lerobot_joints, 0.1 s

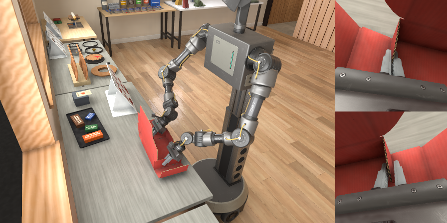R joints 40 20 -100 80 18 -63 87, 543 -124 44, 71 -6 -70, -8 -100 0, 14. L joints 23 20 -68 79 17 -49 52, 556 131 39, 69 -5 -72, -7 -100 0, 3. Torso joints 924. Base. Camera 1020 1047 1125, -38 -73 -57, -90 45 3
{"right_j1.pos": 39.9, "right_j2.pos": 20.0, "right_j3.pos": -99.7, "right_j4.pos": 80.0, "right_j5.pos": 17.8, "right_j6.pos": -63.4, "right_j7.pos": 86.9, "right_grip.pos": 13, "left_j1.pos": 23.1, "left_j2.pos": 19.7, "left_j3.pos": -67.8, "left_j4.pos": 79.0, "left_j5.pos": 16.6, "left_j6.pos": -49.3, "left_j7.pos": 52.4, "left_grip.pos": 2, "t1.pos": 923.9, "forward.pos": 0.0, "left.pos": 0.0, "turn_left.pos": 0.0}

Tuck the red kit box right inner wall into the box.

{"right_j1.pos": 39.8, "right_j2.pos": 19.8, "right_j3.pos": -99.1, "right_j4.pos": 79.9, "right_j5.pos": 17.5, "right_j6.pos": -63.3, "right_j7.pos": 87.1, "right_grip.pos": 13, "left_j1.pos": 22.9, "left_j2.pos": 19.6, "left_j3.pos": -69.1, "left_j4.pos": 77.7, "left_j5.pos": 18.6, "left_j6.pos": -47.2, "left_j7.pos": 52.0, "left_grip.pos": 0, "t1.pos": 923.5, "forward.pos": -0.1, "left.pos": 0.0, "turn_left.pos": 0.0}
